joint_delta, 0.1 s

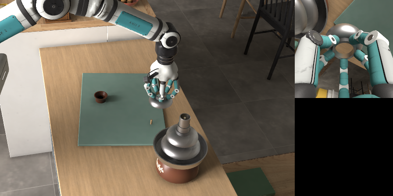R joints -15 53 66 0 60 -70, 717 179 1030, 0 1 -100, 9 100 1, 41, tips 0 -28 147, 27 -9 146, 17 24 146, -17 23 146, -26 -9 146. Torso joints 802. Base. Camera 564 -1076 2039, 6 77 -63, 100 -3 6

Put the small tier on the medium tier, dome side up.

R532497454498551510485t500512495i485505493m490486492r509488493l515505493
